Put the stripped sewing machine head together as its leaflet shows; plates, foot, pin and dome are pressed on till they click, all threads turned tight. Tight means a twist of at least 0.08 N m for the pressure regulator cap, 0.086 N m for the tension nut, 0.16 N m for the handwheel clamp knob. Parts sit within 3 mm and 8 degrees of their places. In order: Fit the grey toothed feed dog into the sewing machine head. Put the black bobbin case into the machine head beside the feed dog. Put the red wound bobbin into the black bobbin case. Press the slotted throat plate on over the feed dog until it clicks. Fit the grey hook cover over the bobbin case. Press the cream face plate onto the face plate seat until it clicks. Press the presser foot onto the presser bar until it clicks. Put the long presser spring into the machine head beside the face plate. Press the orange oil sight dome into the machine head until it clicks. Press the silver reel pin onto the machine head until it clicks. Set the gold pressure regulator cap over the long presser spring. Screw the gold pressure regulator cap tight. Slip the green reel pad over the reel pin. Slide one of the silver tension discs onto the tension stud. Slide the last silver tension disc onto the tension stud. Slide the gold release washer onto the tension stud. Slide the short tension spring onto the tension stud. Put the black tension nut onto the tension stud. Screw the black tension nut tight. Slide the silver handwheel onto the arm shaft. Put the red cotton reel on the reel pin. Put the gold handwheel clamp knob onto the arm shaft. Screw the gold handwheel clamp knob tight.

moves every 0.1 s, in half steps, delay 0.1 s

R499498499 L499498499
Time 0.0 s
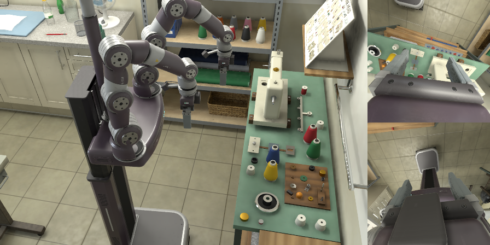C543 R497746518500600500487500401094e441654495 L538764609499600500512500599094e485663596

R498498493500502500500
R499498486501506499500
R498496472500512497500
R499494453500520497500
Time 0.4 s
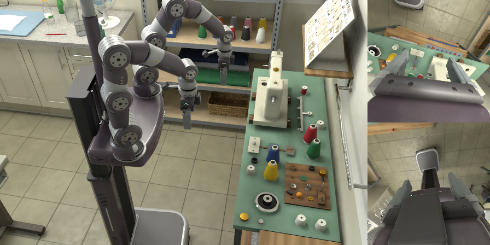C543 R497746515501600500482500402094e440654494 L538764610499600500512500599094e485663596

R499494441501528496500
R502494432500532494500
R499492429500532494500
R499492429500532494500
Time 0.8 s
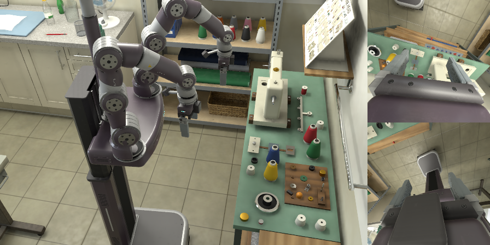C543 R497745501505600501461502408094e434654493 L538764609499600500512500599094e485663596

R497492431498532493500
R496494429497532495500
R496494429497532495500
R494492431498534493500
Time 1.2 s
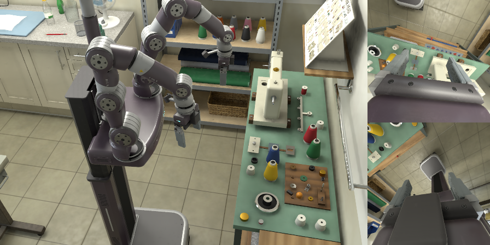C543 R497744488508600499443504418094e431654494 L538764609499600500512500599094e485663596

R495492437498532493500
R495494442497528495500
R494494452497520497500
R495496466497514497500
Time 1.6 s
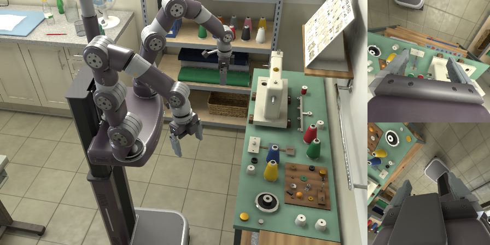C543 R496742474512599496425507434094e430654496 L538764609499600500512500599094e485663596

R497498479497510497500
R496498486499508499500
R497496492
R498498496
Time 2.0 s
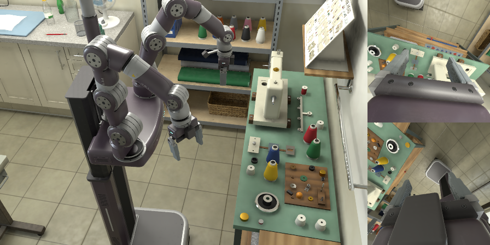C543 R495742471513599495422507438094e430654496 L538764609499600500512500599094e485663596

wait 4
R497498500
hold
R497498500
hold
hold
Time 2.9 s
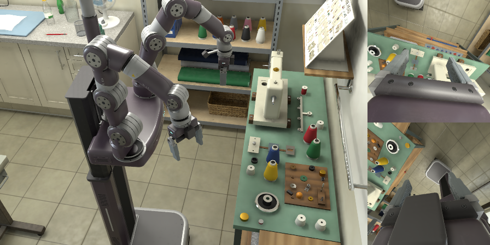C543 R495742471513599495422507438094e430654496 L538764609499600500512500599094e485663596

hold
B499502496
B498506490
B497511484
B496515478
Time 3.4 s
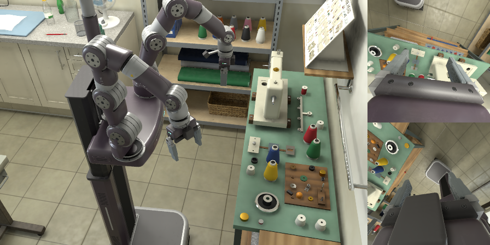C543 R494742470513599495421507440094e429654497 L539764608499600501514500599094e486663596

B495518471
B494522464
B494526459
B493529454
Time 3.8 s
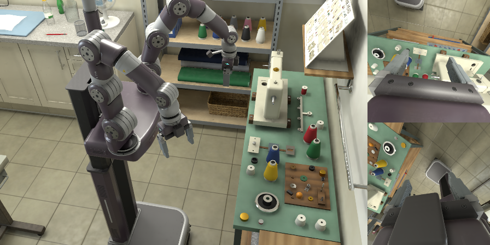C543 R485742474512599493415507448094e424654505 L544764607499600500524500597094e489663599

B492533448
B491536443
B490540438
B490542433
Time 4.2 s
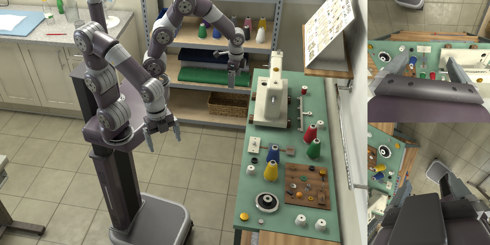C543 R470742482511599491407507464094e416654526 L552764601499600501541500591094e498663605

B490544430
B490546427
B489549423
B489550421
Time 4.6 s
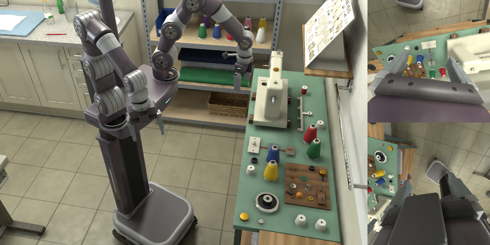C543 R455742495509599489401507486094e411654550 L561764593500600501561500580094e509663608

R500498503 L500500503 B488552419
B488553418
B488553417
B489553416
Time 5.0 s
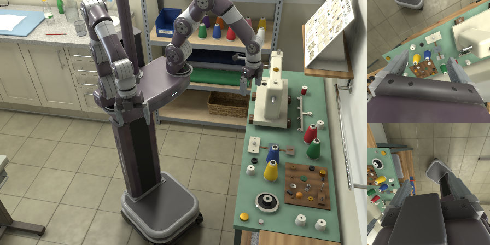C543 R441742514506599487401507511094e413654577 L569764583500600501578500562094e522663610

B489554414
B489553416
B488553417
B488552419
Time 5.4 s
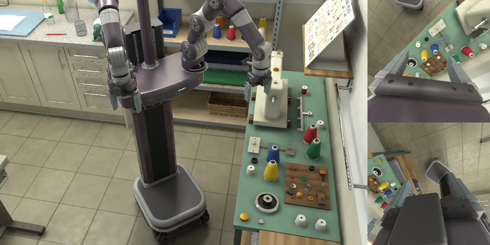C543 R433742535502599486407507536094e421654604 L574764569500600501592500540094e535663607

B489551420
B489549423
B489547426
B490545429
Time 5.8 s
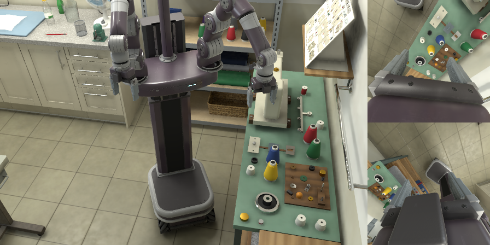C543 R430742556499599486418507557094e435654626 L575764556500600501598500517094e547663603

B490543432
B490540436
B491536442
B492534447
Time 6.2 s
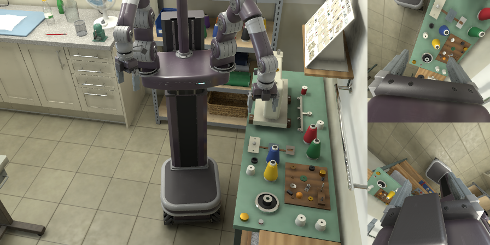C543 R432742574496599486431507572094e450654641 L574764546500600501600500498094e555663596

B493530453
B493526459
B494523464
B495519470
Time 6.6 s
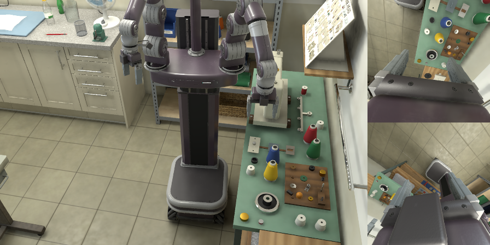C543 R434742584494599487439507579094e459654648 L572764539500600501599500486094e559663593

B496515476
B497511482
B498507489
hold
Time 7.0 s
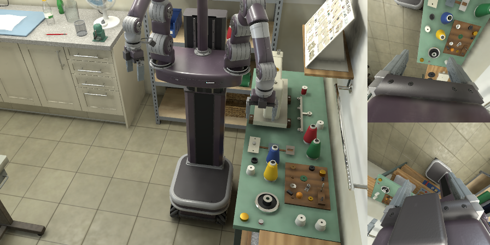C543 R436742590494599487445507583094e467654653 L571764536500600501598500479094e561663590

hold
hold
R497502503 L499500501
R500510503e500512500 L500510503e500512500
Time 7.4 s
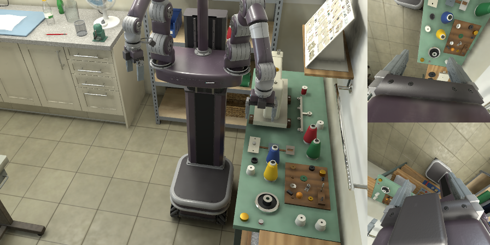C543 R436742590494599488445507583094e467654653 L570764535500600501598500479094e562663589

R501522501e500526500 L501522501e500524500
R501534501e500538500 L500534503e500536500
R500544500e499540499 L499544501e500542497
R499550501e498540496 L499550501e501546496
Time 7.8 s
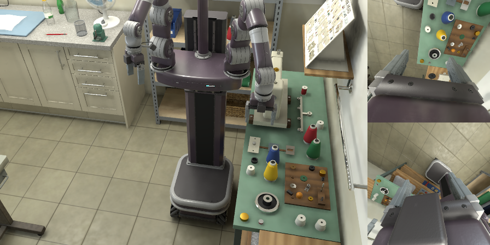C543 R436750590494599487445507583094e467661653 L571772536500600501598500479094e562670589

R500548503e500542497 L499546501e500544497
R500542503e500542500 L500540500e500542500
R500540503e500542500 L500540503e500542500
R500540503e500542500 L500540503e500542500
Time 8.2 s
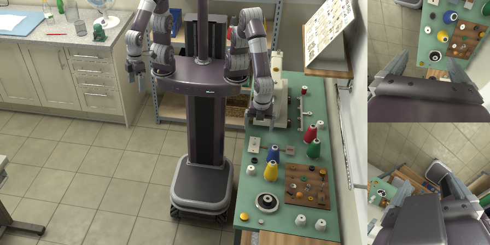C543 R436759590494599488445507583094e467668652 L571781535500600501598500479094e562678588

R499538501e500542500 L500540503e500542500
R499538501e500542500 L500538500e500542500
R499540501e500542500 L500540500e500542500
R500540503e500540500 L500538503e500540500
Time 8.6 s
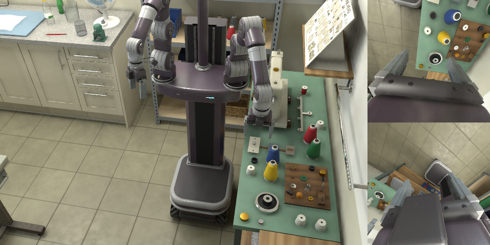C543 R436768590494599488445507583094e467677652 L571790535500600501598500479094e562687588

R500538503e500540500 L500536503e499538501
R500538503e500540500 L500538503e500540500
R499534501e501540501 L499536501e499538501
R500526500e503540505 L499526501e499536507
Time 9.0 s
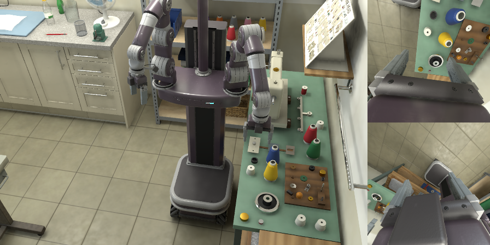C543 R436777590494599488445507583094e467686652 L571799536500600501598500479094e562696588

R501514501e503526505 L500512503e499522507
R500504503 L500502503
hold
hold
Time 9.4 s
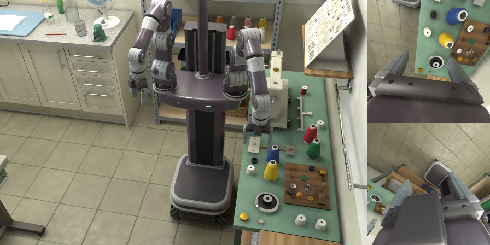C543 R436779590494599487445507583094e467691653 L571801536500600501598500479094e562701589

hold
hold
L503502500499504499500
L507502495497510497500
L512506492494518495500
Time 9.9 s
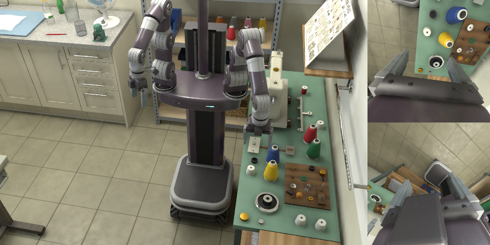C543 R436779590494599488445507583094e467691653 L571802535501600500597499476094e562701589

L518510489494524492495
L522510487492528491500
L525510484491532489500
L523512483489534488500
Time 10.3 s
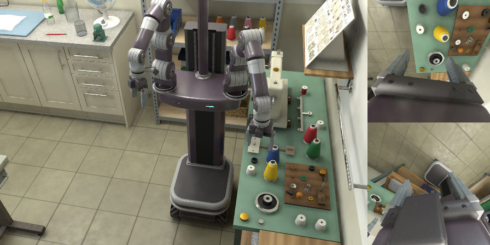C543 R436779590494599488445507583094e467691653 L576804532507600493589491456089e563702588

L523512483489532488496
L523510483489532488500
L520510483491532489500
L520510483491532489500
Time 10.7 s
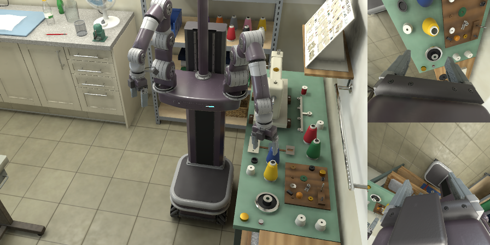C543 R436779590494599488445507583094e467691653 L581807528512598484574480436085e564703587

L522510485489532488496
L522510485489530488500
L520510483489530488500
L520510483489532488500
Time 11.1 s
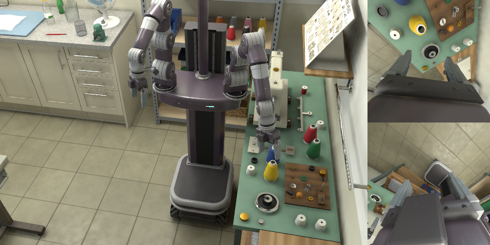C543 R436779590494599488445507583094e467691653 L585810524515595473555469422081e565704586

L520510483489532488496
L517510483489532488500
L519510485491532486500
L519510485491530486500
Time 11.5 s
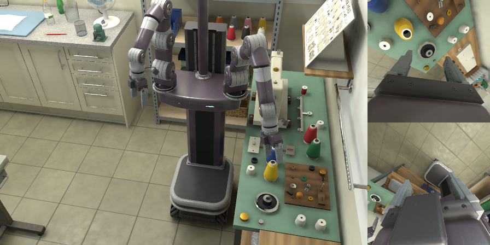C543 R436779590494599488445507583094e467691653 L590813520516591463531459414077e568706584

L517510483489530488495
L519508485488532487500
L519508485488532487500
L518508486489532488500
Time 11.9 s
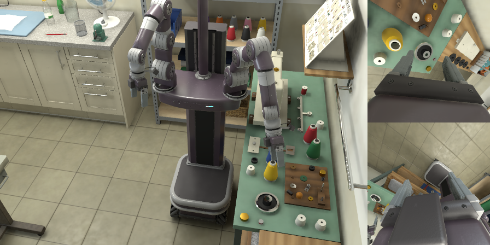C543 R436779590494599488445507583094e467691653 L593815516515587453509452413072e571707582

L516508488489530488496
L516508488488530489500
L515508486487532488500
L515510486488530487500
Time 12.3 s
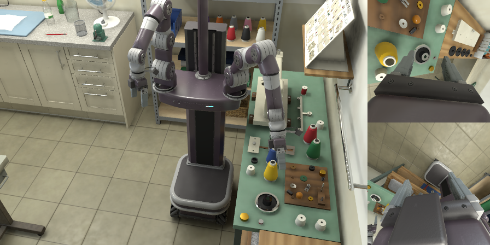C543 R436779590494599488445507583094e467691653 L596818513509582443484445418068e576710580

L515510489488530487496
L514510491489532488500
L514508491489530488500
L514510491487530488500
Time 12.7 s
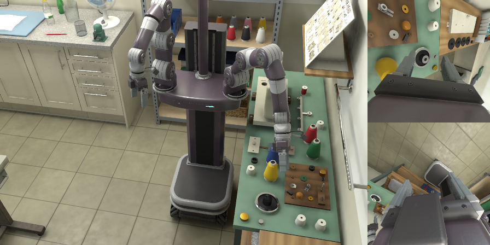C543 R436779590494599488445507583094e467691653 L600821510501575434458441431064e583716578

L511510491485530487496
L509510492487530488500
L511510494488530487500
L511510494486530485500
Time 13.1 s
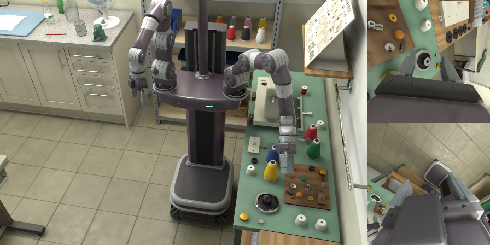C543 R436779590494599488445507583094e467691653 L602823508493569428440440447060e588720576

L507512495485530487500
L508512497485530487500
L508512497487528488497
L507512498487528488497
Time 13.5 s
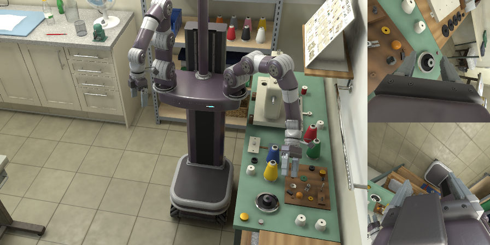C543 R436779590494599488445507583094e467691653 L604827507481562424423443472057e596728575

L507512498485530487500
L507512498485530487500
L506514500486528485500
L504514501486528485500
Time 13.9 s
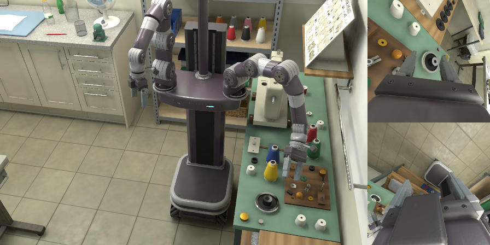C543 R436779590494599488445507583094e467691653 L606830506471557423415448494057e601733575

L506512502485530487500
L506512502484530485500
L506514502484528485500
L504514501485528487500
